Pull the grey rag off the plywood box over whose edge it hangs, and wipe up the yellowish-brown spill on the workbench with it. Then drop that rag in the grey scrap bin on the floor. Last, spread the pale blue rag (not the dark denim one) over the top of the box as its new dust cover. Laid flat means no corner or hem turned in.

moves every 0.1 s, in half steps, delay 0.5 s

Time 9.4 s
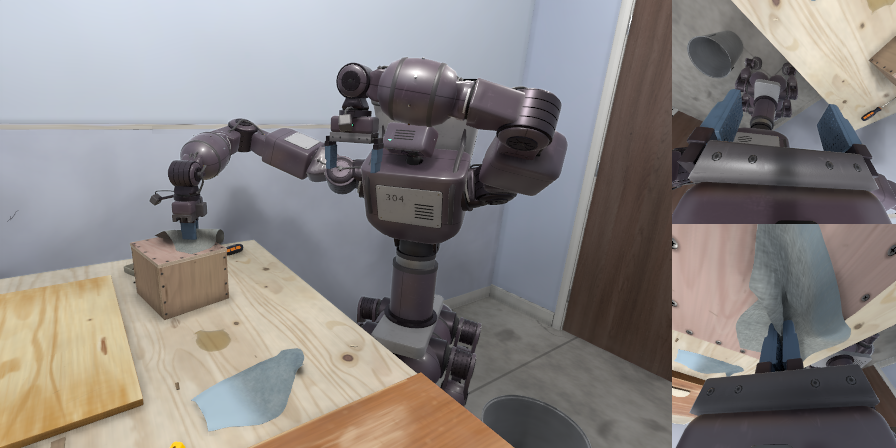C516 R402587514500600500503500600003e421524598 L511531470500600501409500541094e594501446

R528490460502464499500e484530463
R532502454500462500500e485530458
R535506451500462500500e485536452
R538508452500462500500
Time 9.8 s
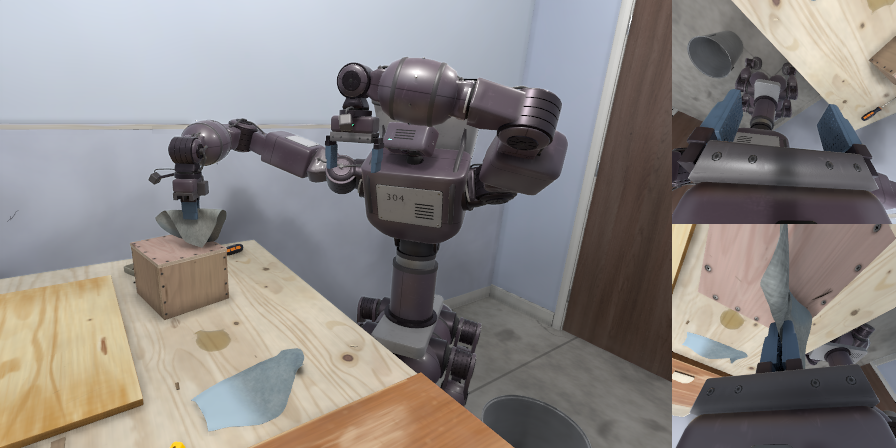C516 R406573509500600500499500600003e421524596 L512532470501600501409500541094e594501446

R538512452500462500500
R536510447500464500500
R538510449500464500500
R536510450500462500500
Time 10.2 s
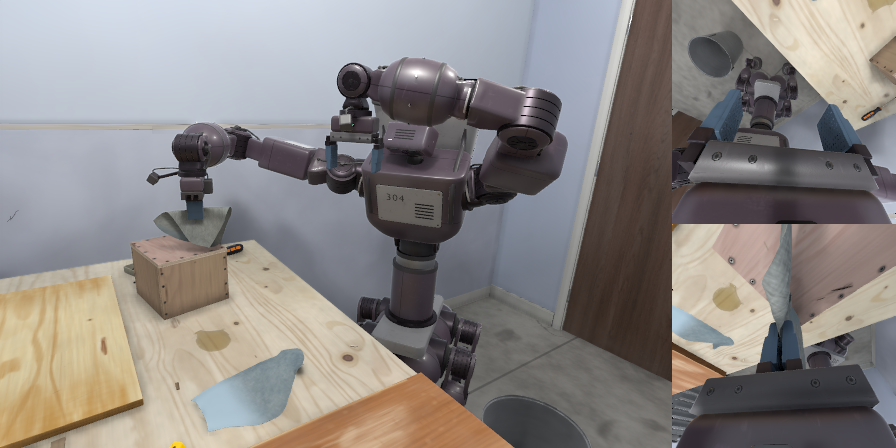C516 R412571500500600500474500596003e417530589 L512531470500600501409500541094e594501446

R535514451500462500500
R532518454502464499500
R530522458500464500500
R527528464500466500500
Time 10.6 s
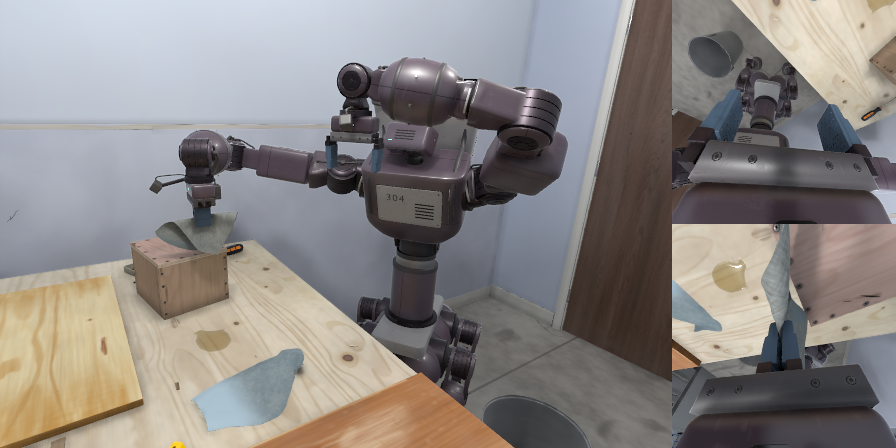C516 R420573490500600500449500586003e415538578 L512531470500600501409500541094e594501446

R525536468500470500500
R524552466500482500500
R524568466
R520582472
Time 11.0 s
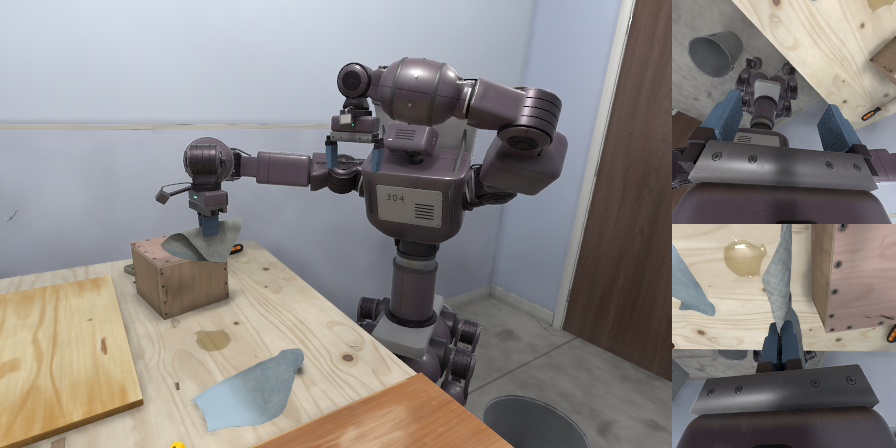C516 R427575481500600500428500570003e414545567 L512531470500600501409500541094e594501446

R514586480
R509574489
R505552493
R503526497
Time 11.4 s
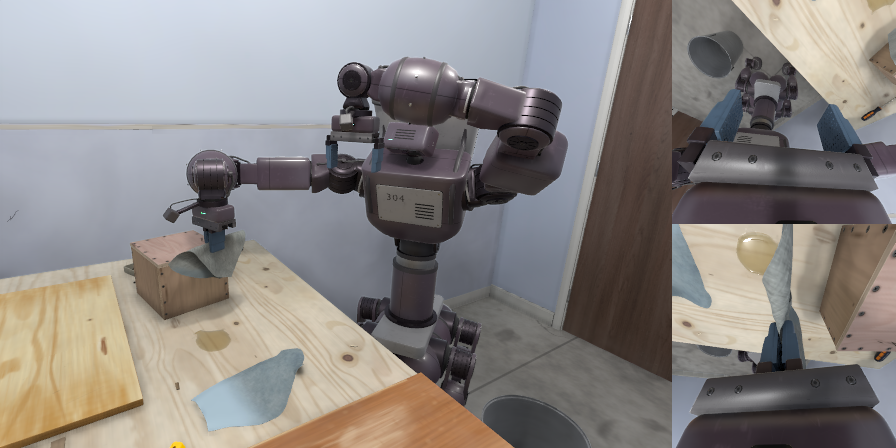C516 R432584473500600500417500556003e415551559 L512531470500600500409500541094e594501446

R502510499
hold
hold
hold
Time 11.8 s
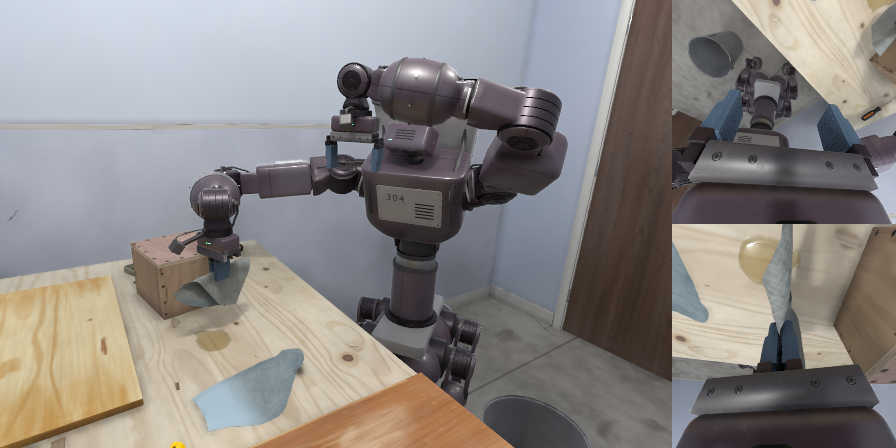C516 R435600470500600500417500556003e416559555 L512531470500600501409500541094e594501446

Re500492500
Re498478501
Re497464500
Re497458500
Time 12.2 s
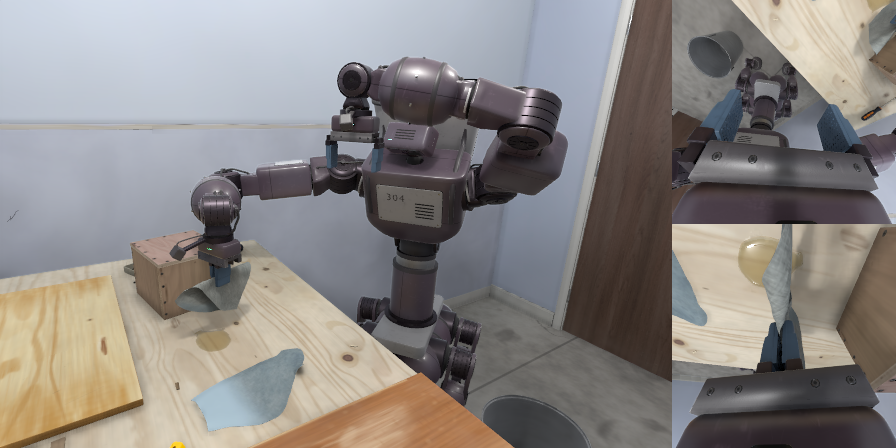C516 R435602469500600500417500556003e417561555 L512531470500600500409500541094e594501446

Re499458498
R498500501e499458498
Re500458497
Re502460499
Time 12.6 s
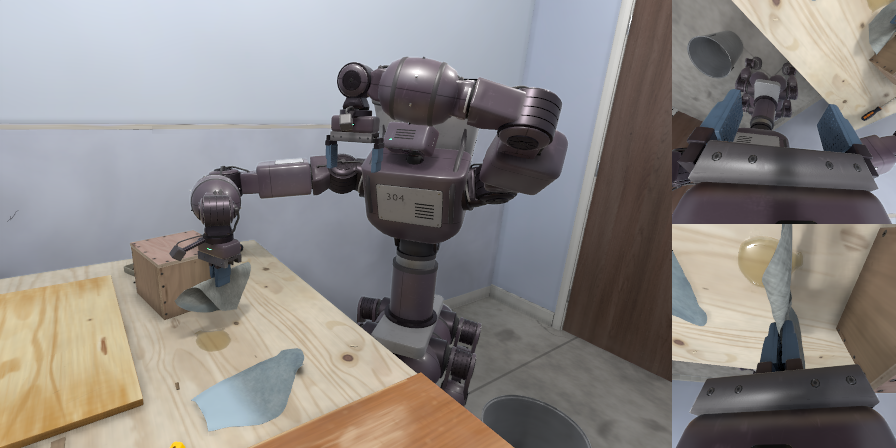C516 R435602469500600500417500556003e416559555 L512531470500600500409500541094e594500446

Re503462497
Re503464497
R498500501e502474499
Re502486499
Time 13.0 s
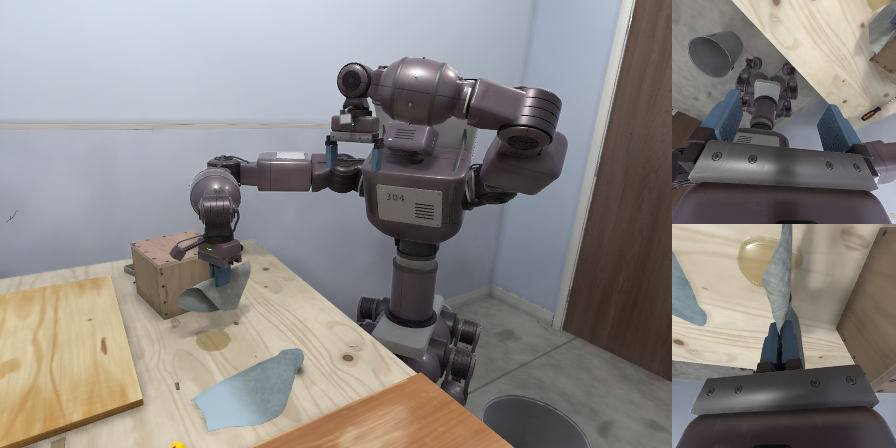C516 R435602469499600500417500556003e416550554 L512531470500600501409500541094e594501446

hold
R500496500499500498500
hold
hold
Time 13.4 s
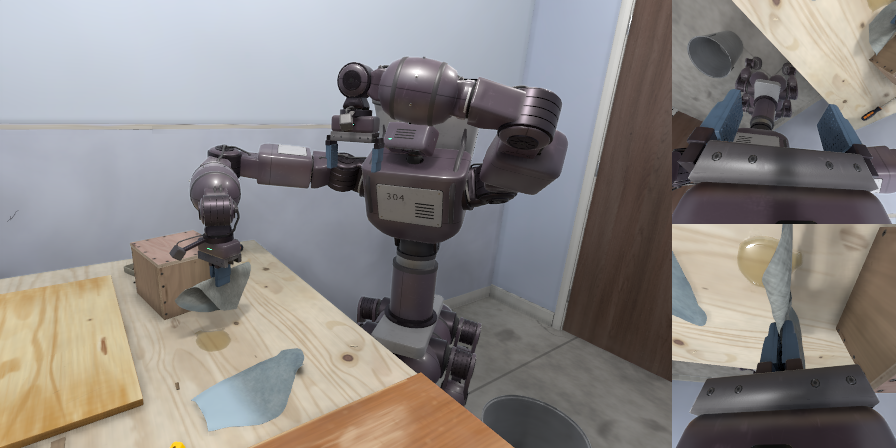C516 R435602469499600500417499556003e417542554 L512531470500600500409500541094e594500447

hold
hold
hold
hold
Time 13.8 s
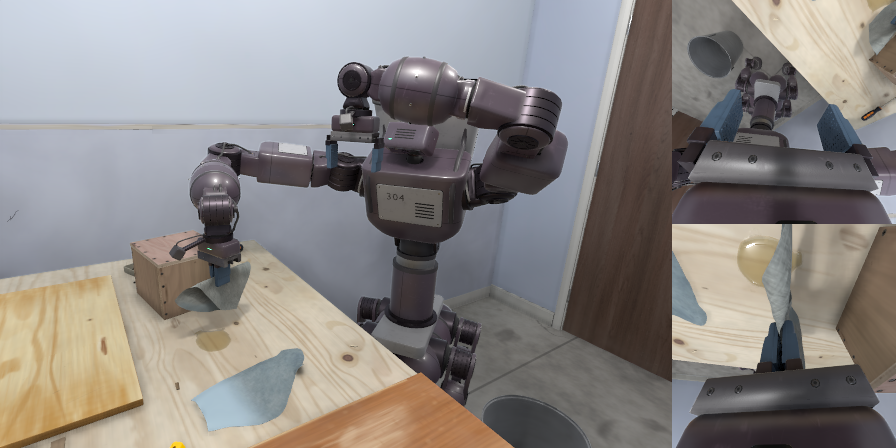C516 R435602469500600500417500556003e417540554 L512531470500600500409500541094e594500447

R500520500
R500540500
R500562500
R499578498
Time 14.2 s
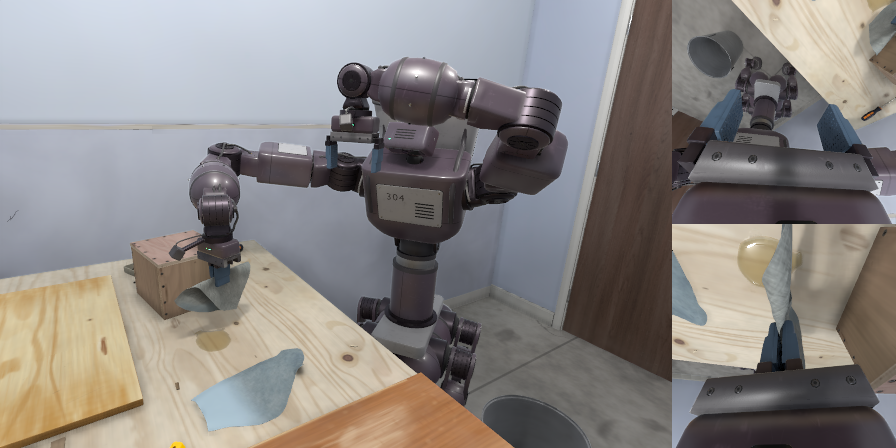C516 R435602469500600500417500556003e417540554 L512531470500600501409500541094e594501446

R500588500
R500586500
R498572501e503528485
R498558501
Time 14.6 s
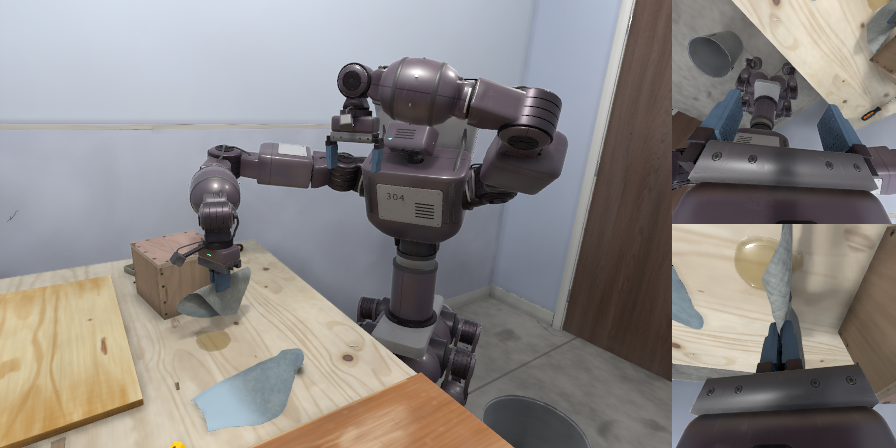C516 R435607469500600500417500556003e417542553 L512532470500600501409500541094e594501446

R499544498
R505536496
R529522478
R550512454501500502500
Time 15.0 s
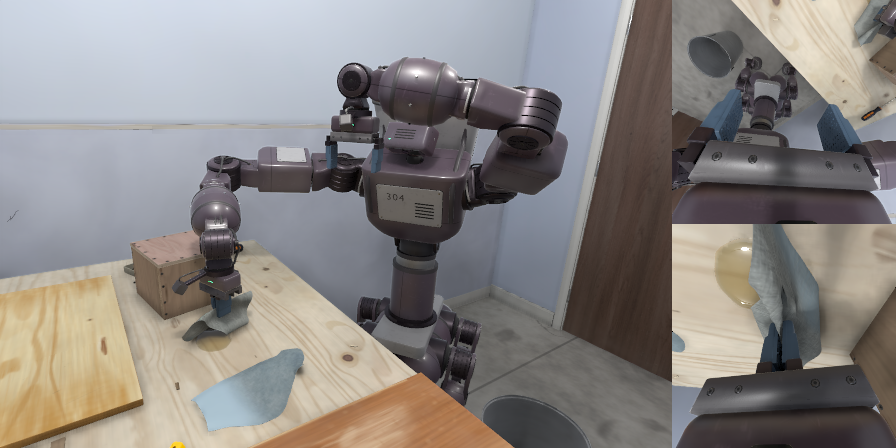C516 R435625469500600500417500556003e417550551 L512531470500600501409500541094e594501446

R550512430
R529512417
R495510417
R464510425
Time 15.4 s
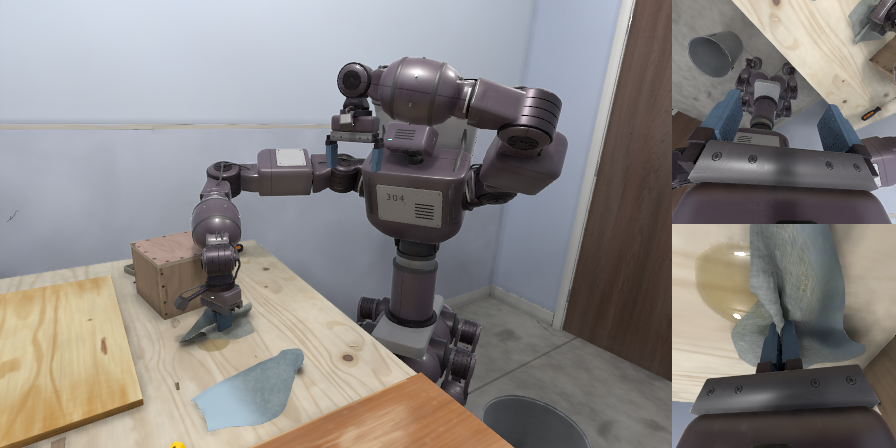C516 R436633468500600499417501556003e418554548 L512531470500600500409500541094e594501446

R434510446
R417510471
R409508502
R413508528
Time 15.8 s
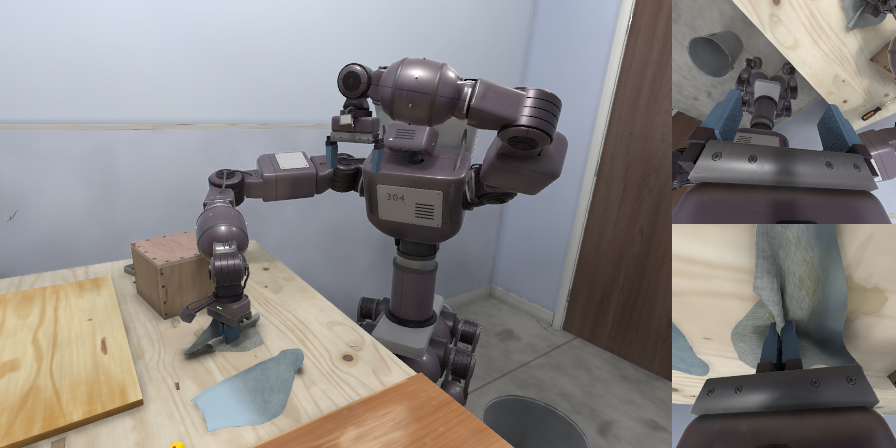C516 R444633454500600500417500556003e422558536 L512532470500600501409500541094e593501446

R424508553
R441508570e470482560
R470508584
R501508587
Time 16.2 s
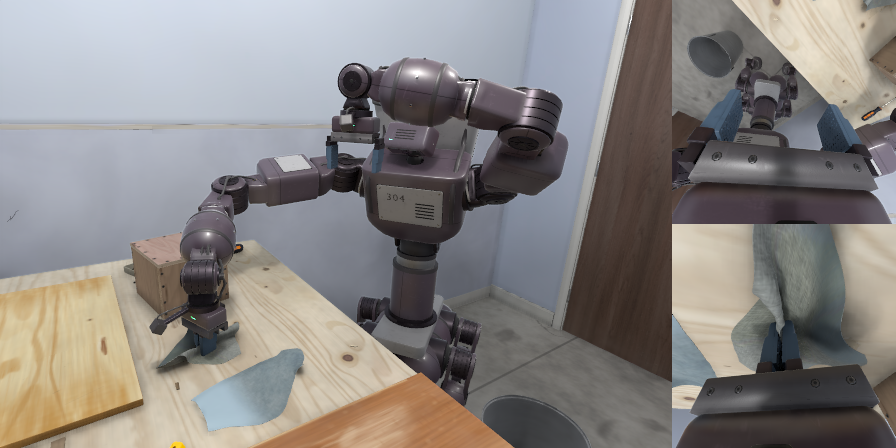C516 R431633445500600500417500556003e427561528 L512532470500600501409500541094e594501446

R536508578
R562510560
R581510530
R588510503
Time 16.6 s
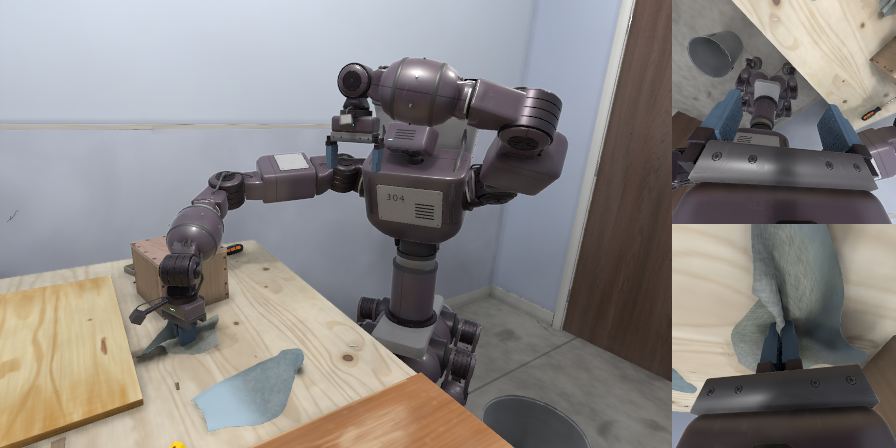C516 R417633455500600499417500556003e422559536 L512531470500600501409500541094e594501446

R584510472
R572510451
R550510430
R523510419e532520427
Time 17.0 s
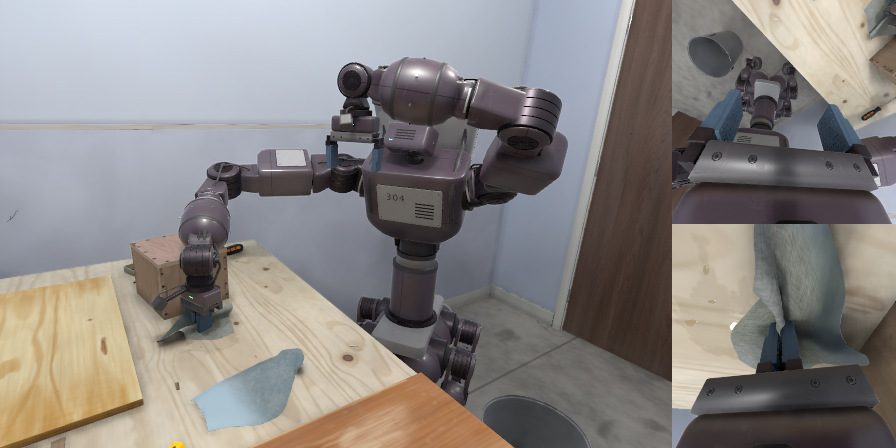C516 R425633468499600499417500556003e417555549 L512531470500600501409500541094e594501446

R486510422e532516436
R454510434
R426510461
R414510490
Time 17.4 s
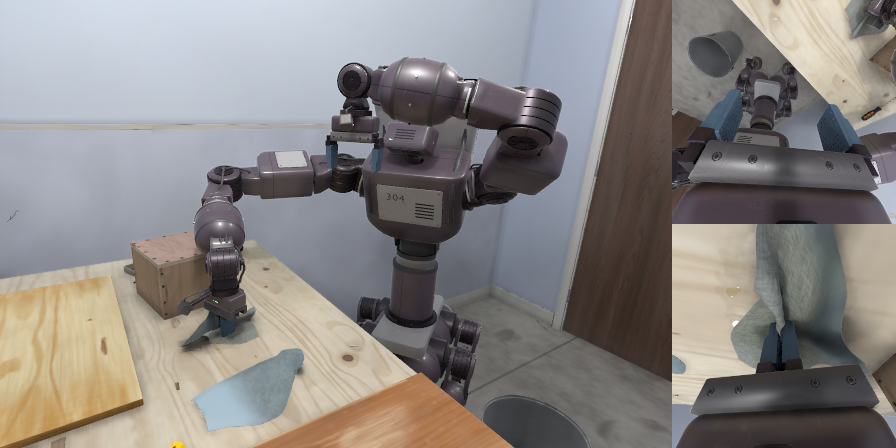C516 R440633462499600500417500556003e419556544 L512531470500600501409500541094e593501446

R415508524
R426508549
R450508570
R478508582
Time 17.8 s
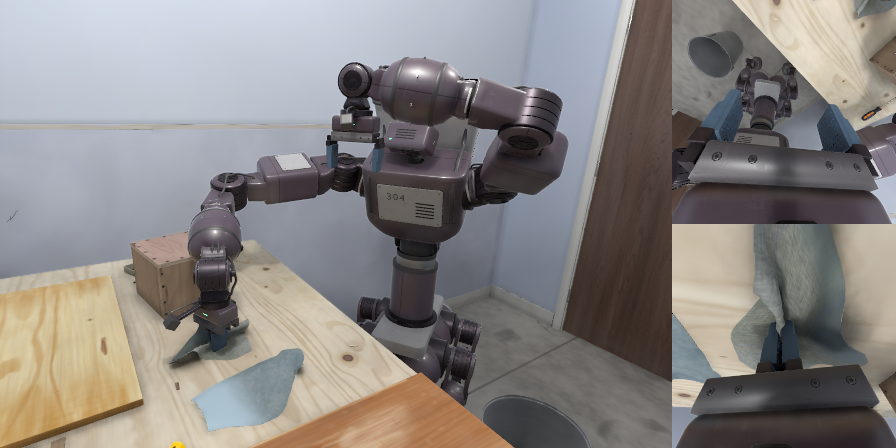C516 R436633447500600500417500556003e425559531 L512531470500600500409500541094e594501446

R520510578
R554510562
R577510528
R581510496
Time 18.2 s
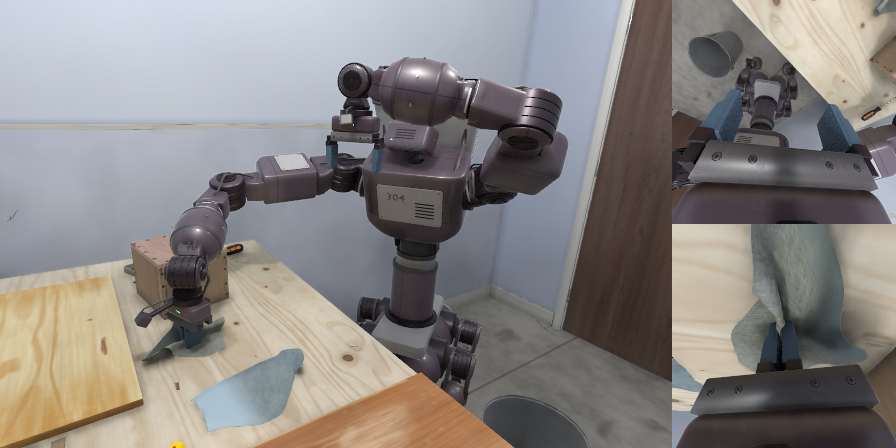C516 R421633452500600500417500556003e424560534 L512531470500600501409500541094e594501446

R572510461e515510453
R551510440
R512510429
R475510434
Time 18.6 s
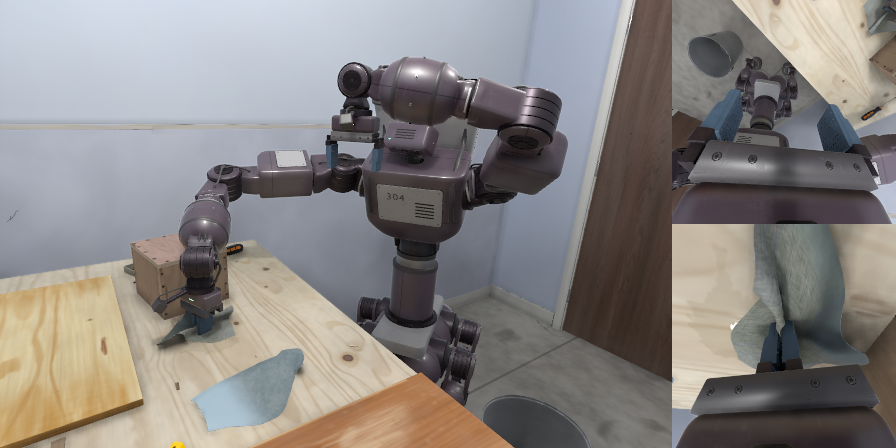C516 R426633466499600499417500556003e418556547 L512531470500600501409500541094e594501446

R440510465
R426510498
R434510534
R459510557
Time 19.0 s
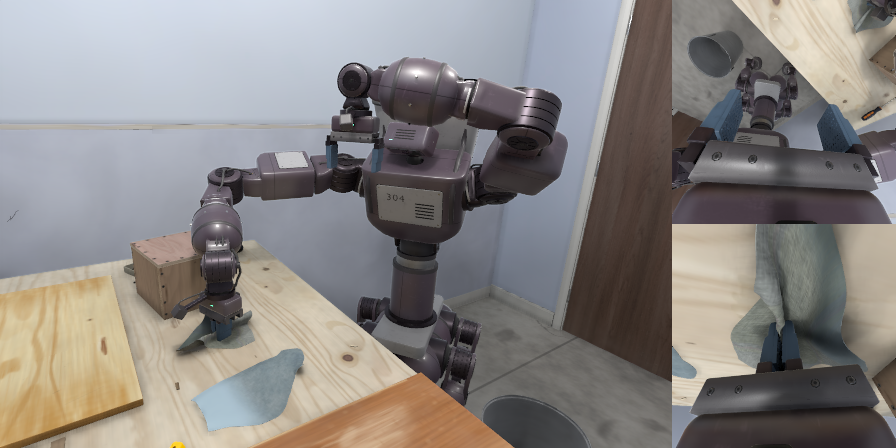C516 R438633457499600500417500556003e420557540 L512531470500600501409500541094e593501446

R494510561
R525510547
R545510519
R550510497
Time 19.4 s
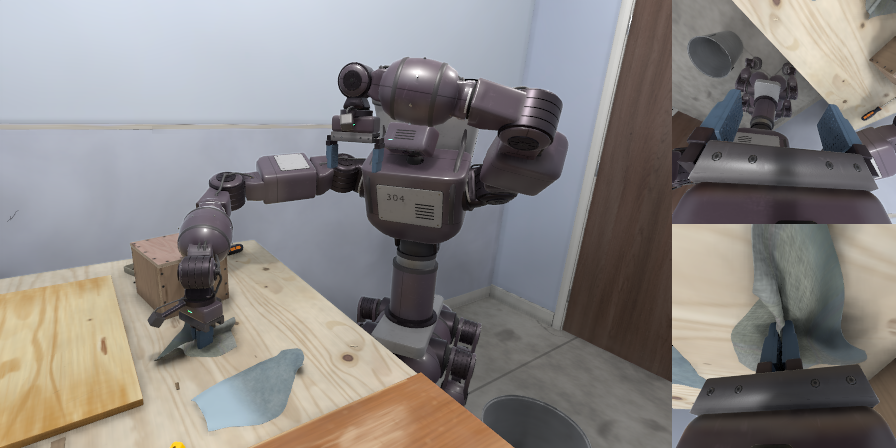C516 R427633451500600500417500556003e423559534 L512531470500600501409500541094e594501446

R537510476
R518510469
R505510475
R499510487
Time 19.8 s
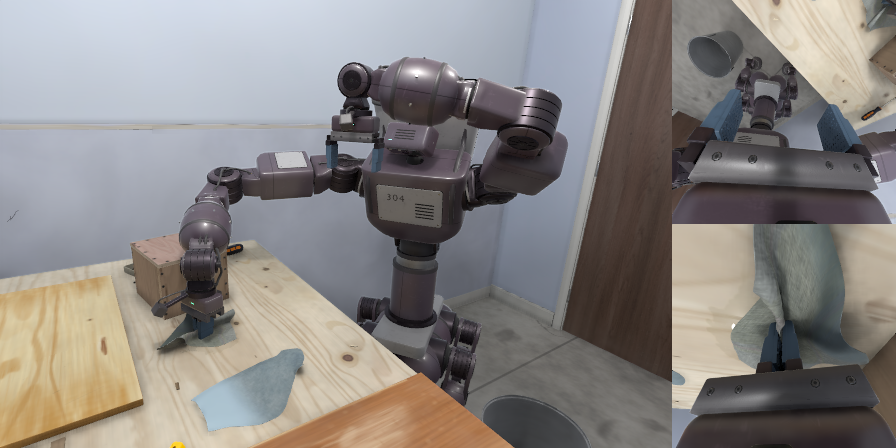C516 R427633461499600499417500556003e419557543 L512531470500600501409500541094e594501446

hold
hold
hold
R500494500
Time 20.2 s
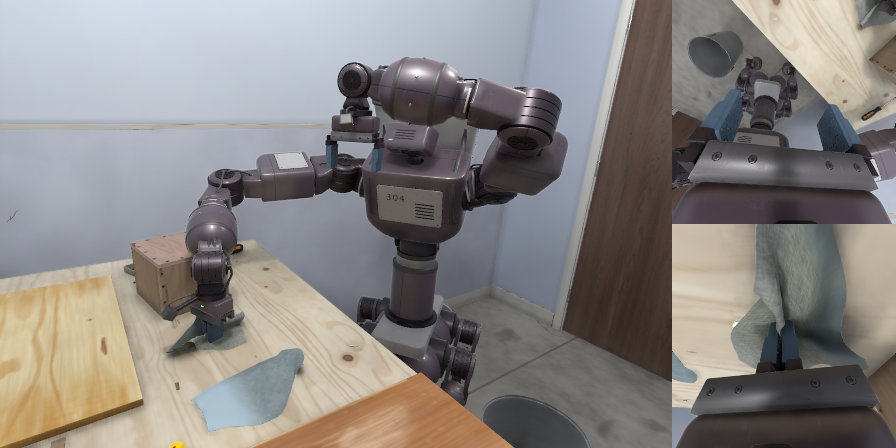C516 R433633457499600500417500556003e421558540 L512531470500600500409500541094e593501446

R500474500
R500444497e495466507
R502416499e495454510
R506404500e496452511
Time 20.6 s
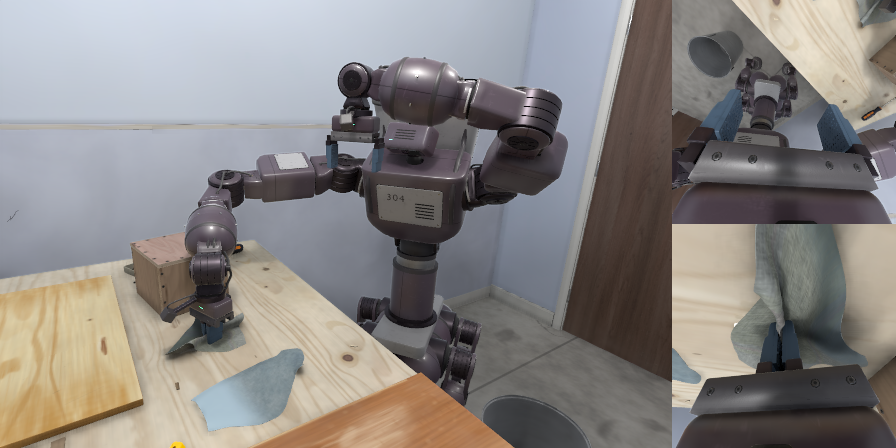C516 R433633456500600500417500556003e421559538 L512531470500600500409500541094e594501446

R510404499e498456510
R516404497e500458506
R523402496e500458503
R529406496e502462499
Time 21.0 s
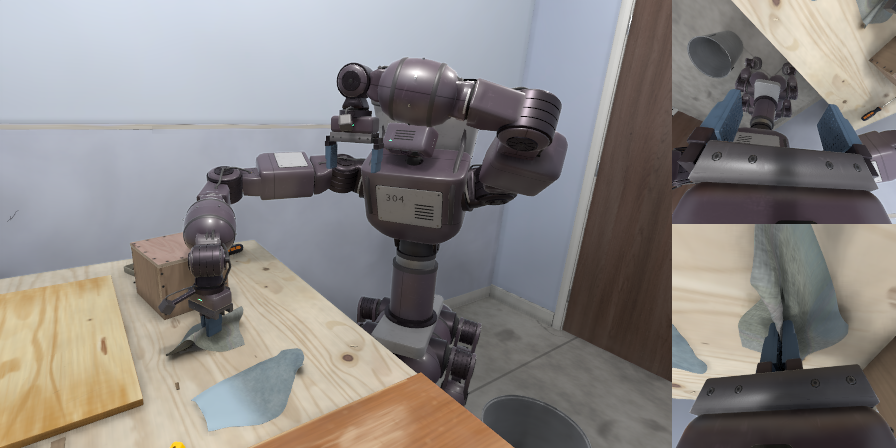C516 R433625456500600500417500556003e421556539 L511531470500600500409500541094e593501446

R527416498e503466497
R520436496
R516456497
R509480498
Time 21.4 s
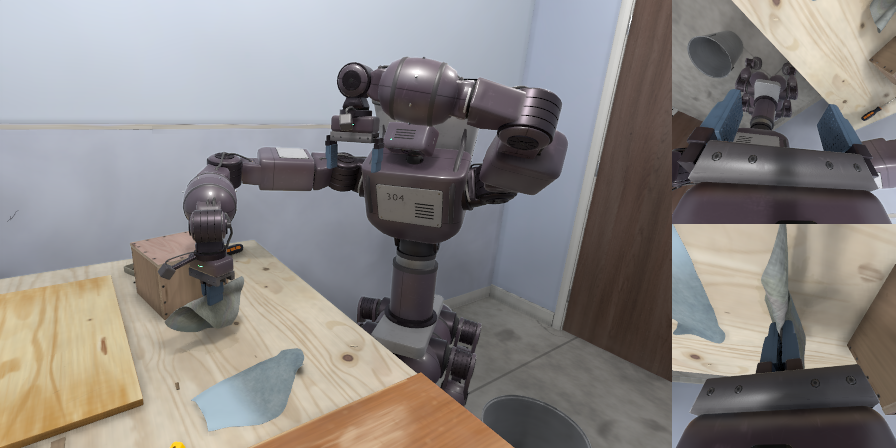C516 R436605456500600500417500556003e420546541 L512531470500600501409500541094e594501446

R502494499
hold
hold
hold
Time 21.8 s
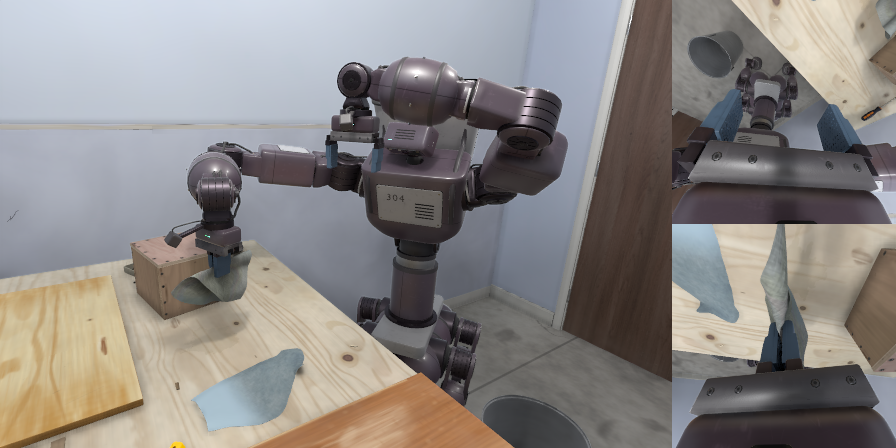C516 R440588455499600500417499556003e421539541 L512531470500600500409500541094e594501446

hold
hold
hold
hold
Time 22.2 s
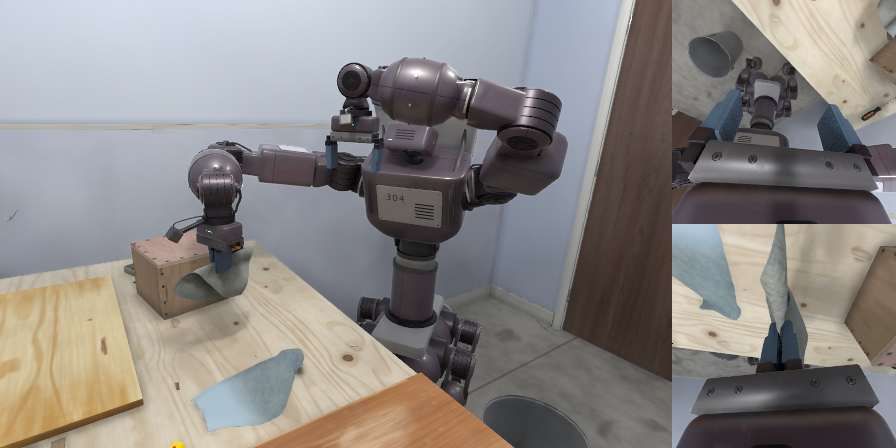C516 R441586455499600500417499556003e421538540 L512531470500600501409500541094e594501446

hold
R520500501494494500500 L500510487507496499486
R541498502486488502500 L501522473516490497500
R565496502480482504500 L500534457523484496500
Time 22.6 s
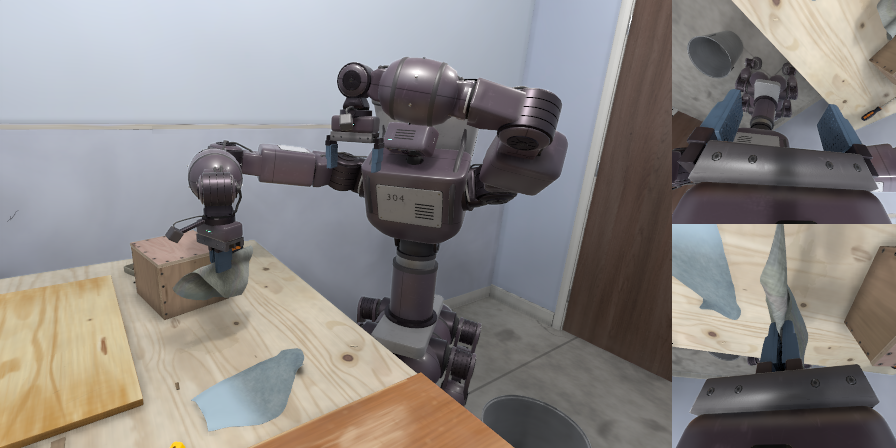C516 R441587455499600500417499556003e421538540 L512531470500600501409500541094e594501446

R581494504476476505500 L499538450527480495500
R589492505472474508500 L500542448530480495500
R590492506472474508500 L500542448530480495500
R593492504471474506500e502494499 L500542448530480498500
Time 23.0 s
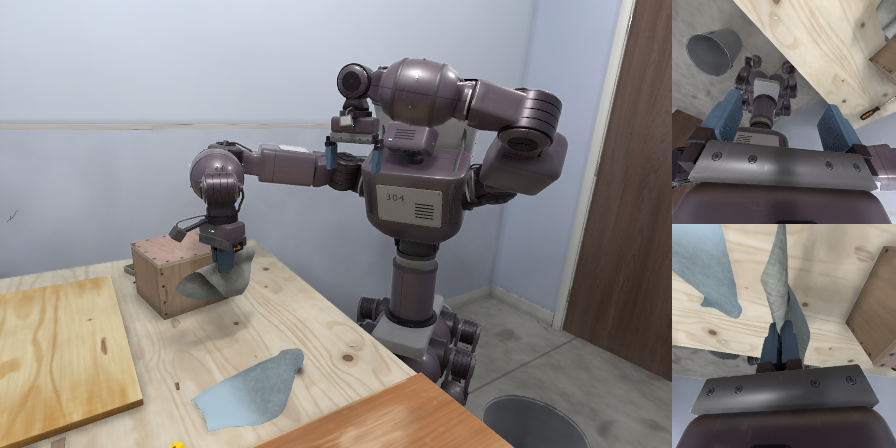C516 R444586455500600497416501554003e421538541 L512533469501600504408499539094e594501446

R590494504471474506500 L497540447529478496500
R592492505471474506500 L497540447530478495500
R592492505473472505500 L497540447530480495500
R592492505473472505500 L498542446530480495500e498542489
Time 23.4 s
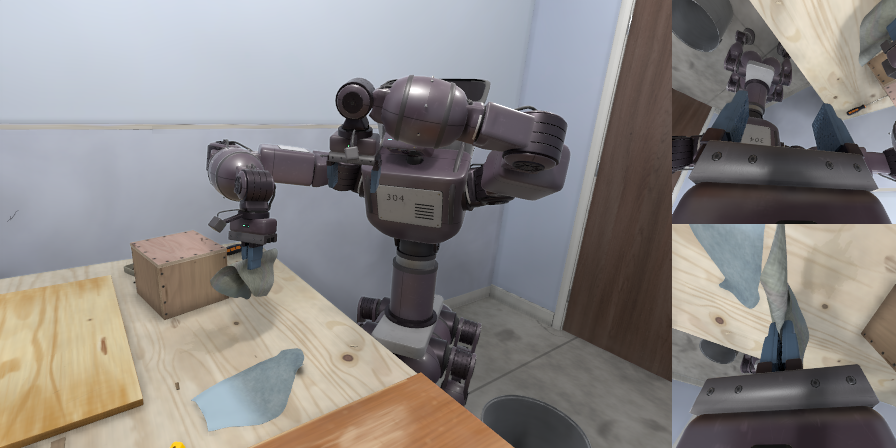C516 R460585456496598479408505538003e420537543 L512540459503597524403496526080e595510441

R592492505472474508500 L500540448530480495500e498538491
R592490505472474508500 L498540454530480495500
R589490505474474507500 L498542464529480496500
R575494504477478504500 L495544485519486497500
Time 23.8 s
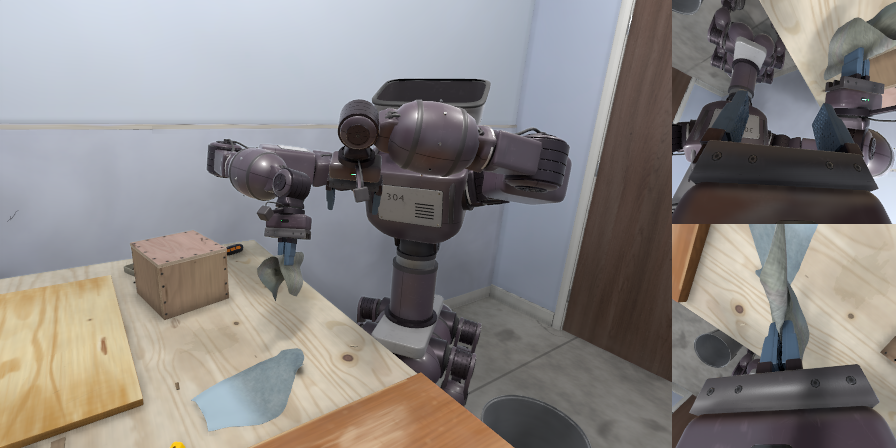C516 R479583458498591458402506519003e420537542 L511549448500590544401496509080e596520438

R556496504483484504500 L497546508
R530496504491492502500 L495546531
R510498502 L496550541
L495552544
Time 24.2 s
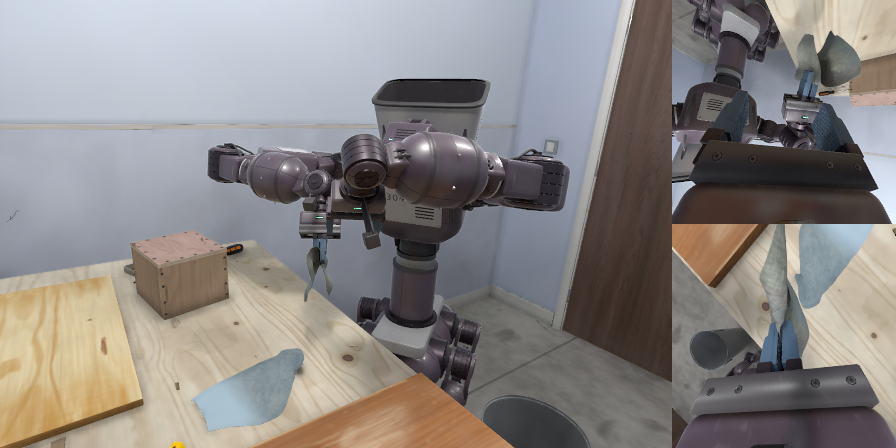C516 R498581459503581441400503499003e423539535 L511557438495578562400499494080e595529435

L495550544
L496542538
L496532530
L497518518
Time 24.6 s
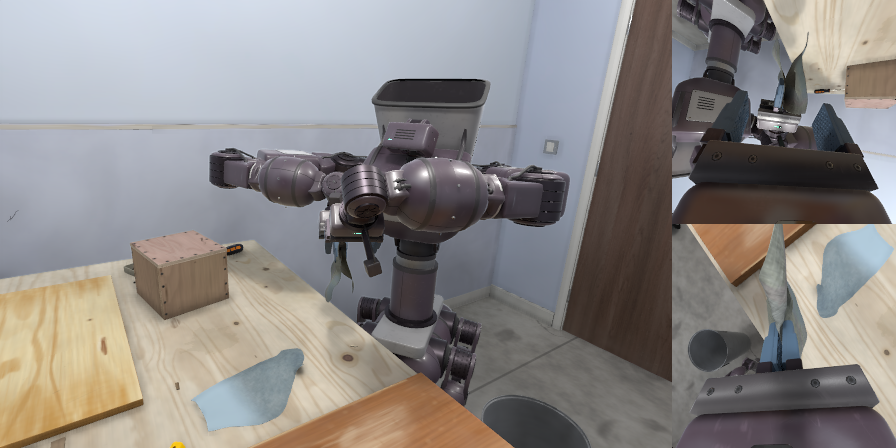C516 R508580460507574434401500490003e426542529 L510567440493574566401500490080e596536434

hold
L500502500
hold
hold
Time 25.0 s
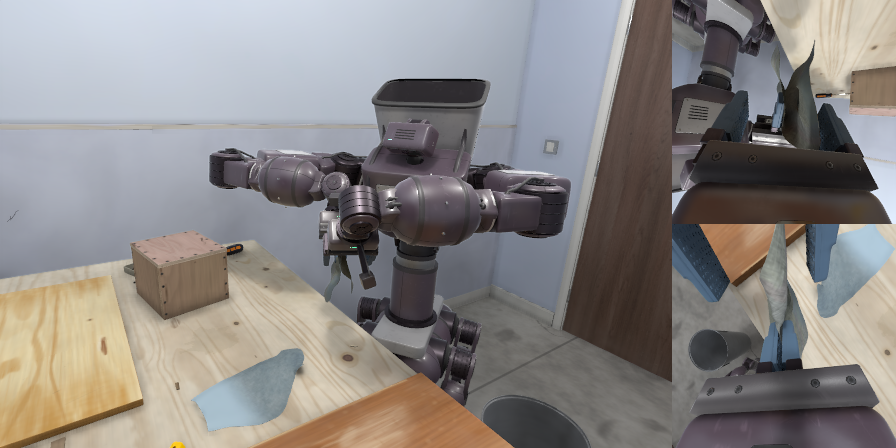C516 R508580460507575434401500490003e426542529 L509576449493575566401500490080e598541433

hold
hold
hold
hold
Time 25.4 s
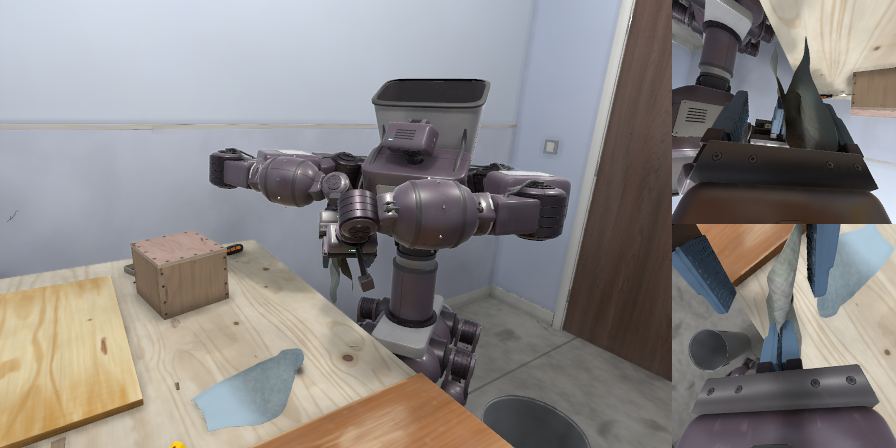C516 R508580460507575434401500490003e426542529 L509578450493575566401500490080e598542433

L500512503500500500460
L500522503500500500460e500504500
L500518503500500500460
hold
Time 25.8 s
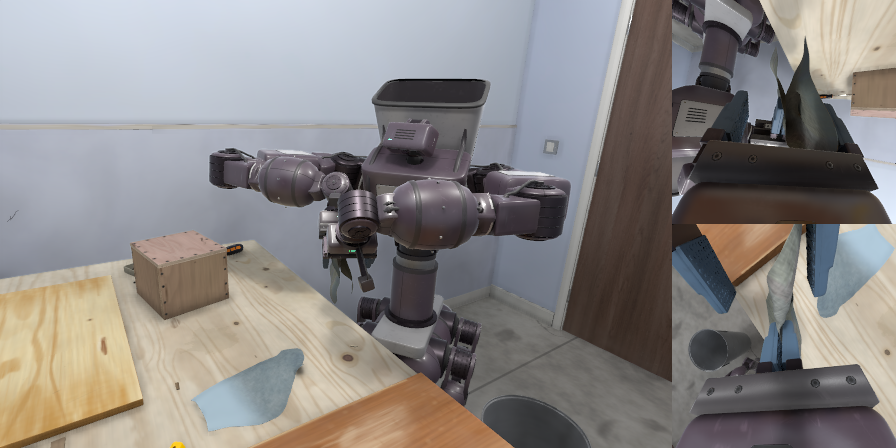C516 R508580460507575434401500490003e426542529 L509578450493574566401500490080e598543433

L500500500500500500460
L500500500500500500460
L500502500500500500460
L500500500500500500465
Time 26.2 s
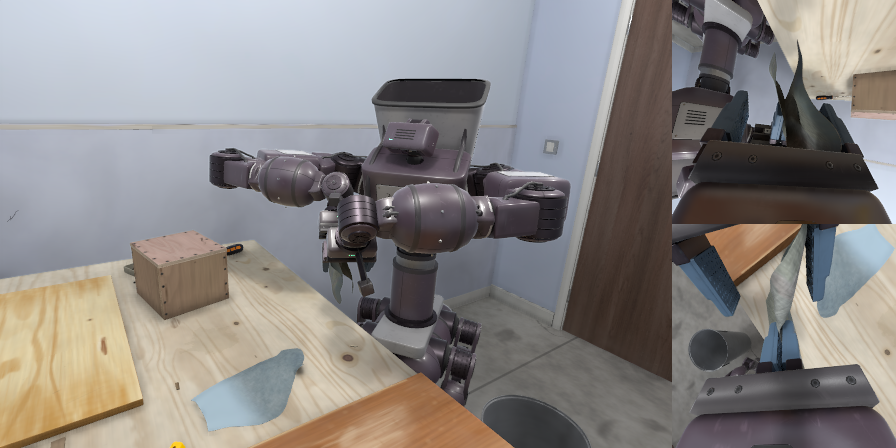C516 R508580460507575434401500490003e426542529 L509581450493574566401500490080e598543433

hold
hold
R499500498498500501500
hold
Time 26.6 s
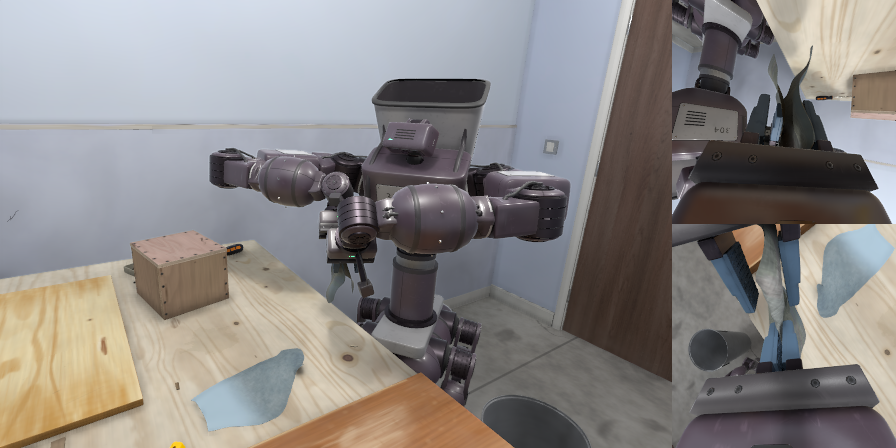C516 R508580460507575434401500490003e426542529 L509581450493574566401500490027e598543433

hold
hold
hold
R498498501500500500540
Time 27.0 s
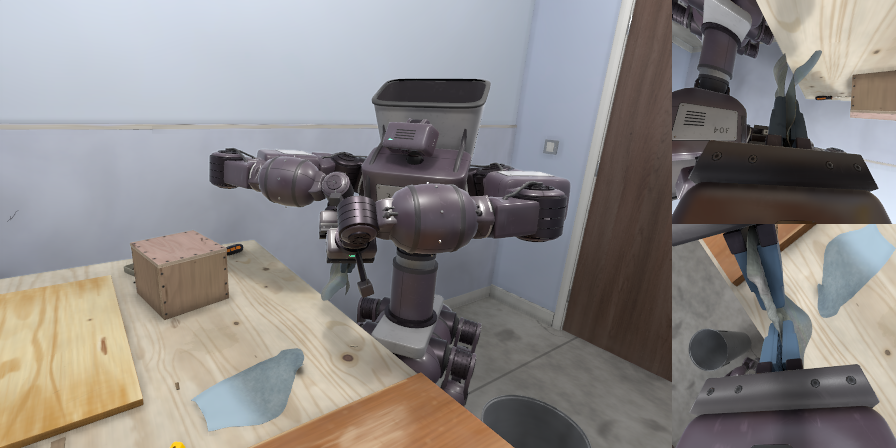C516 R508580460507575434401500490003e426542529 L509581450493575566401500490002e598543433

R497498503500500500540
R498498501500502500540
R498500501500502500540 L503504497
R500500500500500500540 L503512485
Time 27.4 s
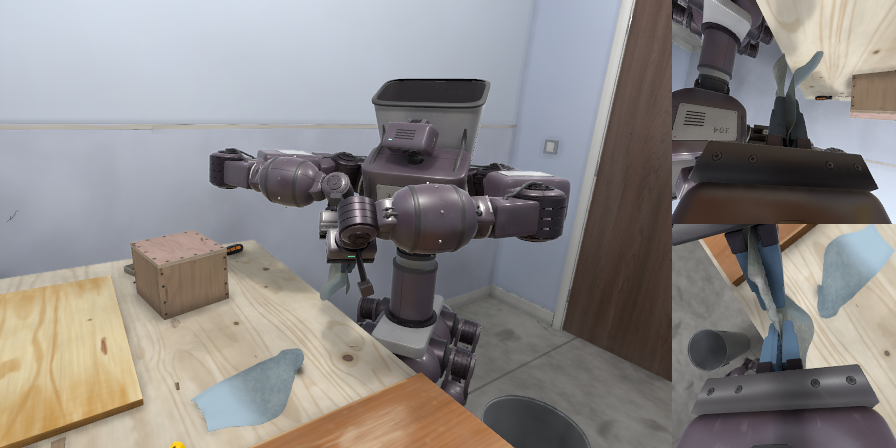C516 R508580460507574433401500489003e426542528 L509581450493575566401500490002e598543433

R500500500500500500540 L505520472
R499500498500500500540 L514526464499498498500
R500500500500500500540 L529528467496494498500
R500500500500500500531 L559518489490486498500
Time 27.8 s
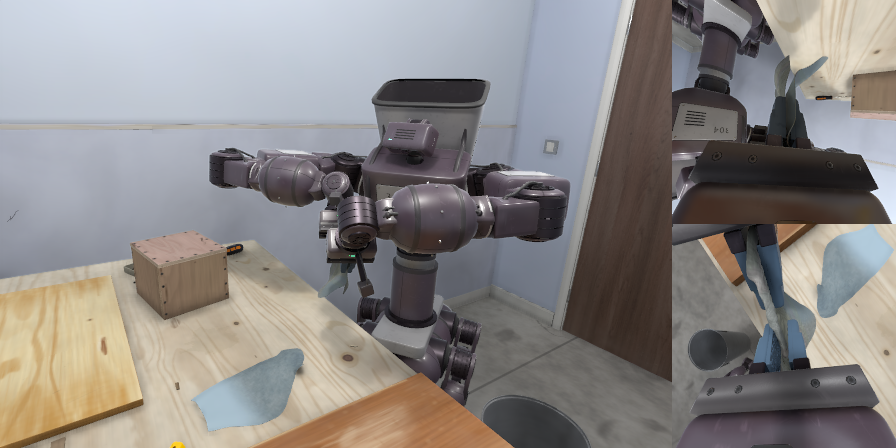C516 R508580460507574434401500490020e426542529 L509581450493575566401500490002e598543433

L586504513485480497500
L601498529482478497500e625462498
L603500533480478496500e622458506
Re500494500 L601508531481478493500e615462514
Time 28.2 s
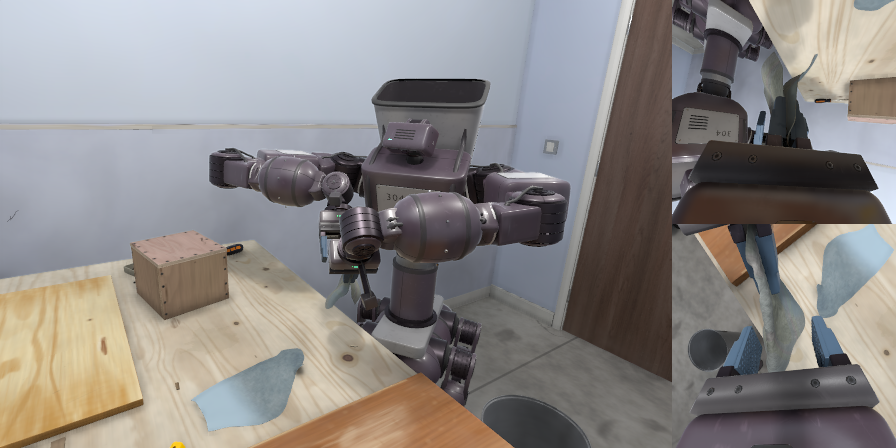C516 R508580460507574434401500490070e426542529 L511585445493575566401500489002e598545433

R497502497502502499500 L601516529479478491500e608468520
R486502491509506498500 L601522529479478491500e602470526
R471510482519512497500 L600528530478478490500
R458516470526518496500 L597538527478478490500
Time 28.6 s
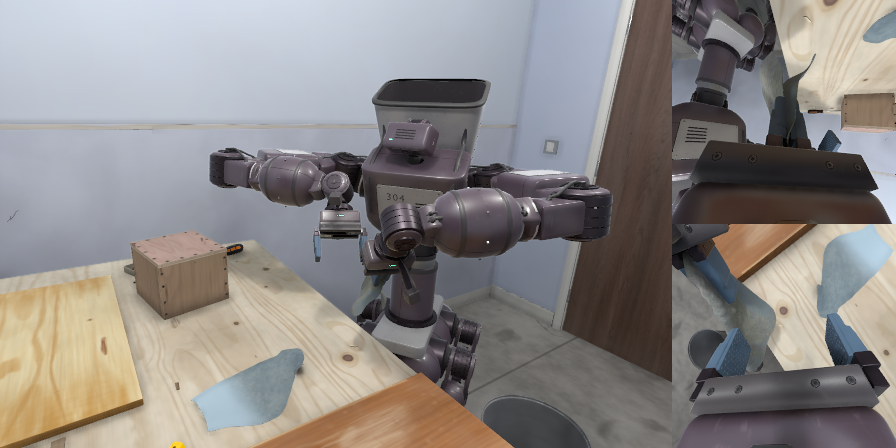C516 R508580460507574433401500490094e426542529 L528587448486582556403500475002e618542432

R451518465529522494500 L596544525478480490500
R450516467530524495500 L596546525483488493500
R450516467530524495500 L592550524489496494500
R451518465530522495500 L591558522492498494500e568502539
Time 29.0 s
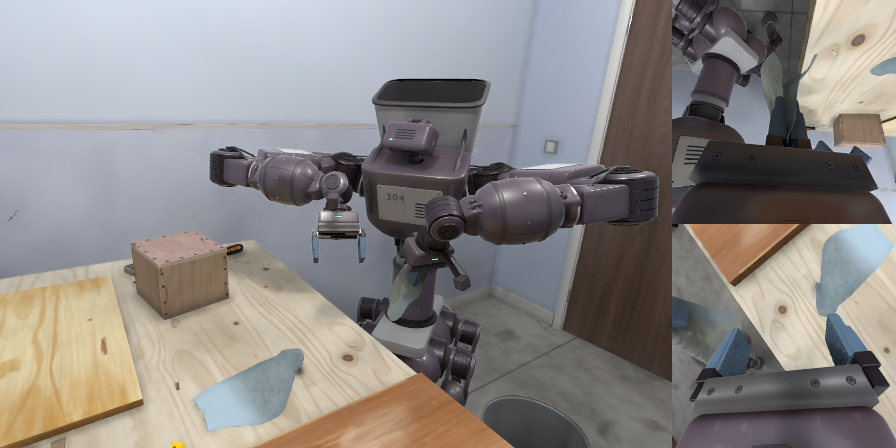C516 R506580459506577436400501492094e426541529 L549590454483590540408500460002e640535435

R451520465532522494500 L589562521493500495500e565502542
R450516467532522494500 L589562521493500495500
R453516467530522495500 L589564521493500495500
R451518465531522497500 L588564519493500495500
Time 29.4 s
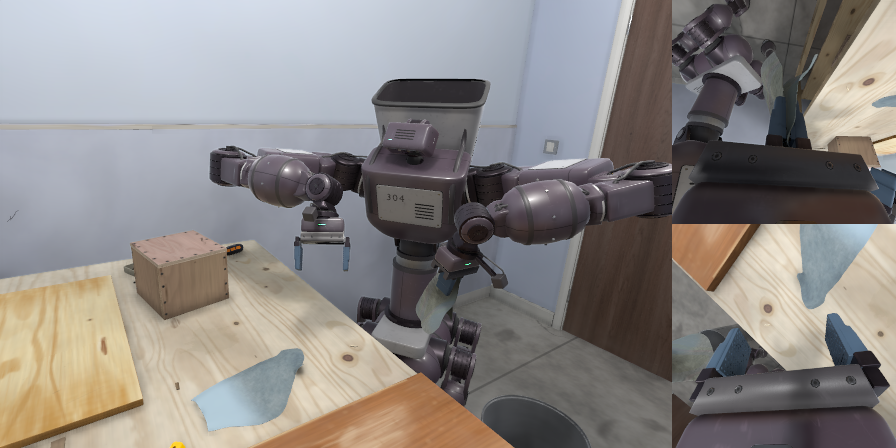C516 R496584452500589453400505509094e426540528 L569599459485596525413499450002e658532443

R453516467530522495500 L585560519493500495500
R463510476523518496500 L573550517493500495500
R476508484516512497500 L557540514e524492527
R481508487513510499500 L549536511496498498500e513480518
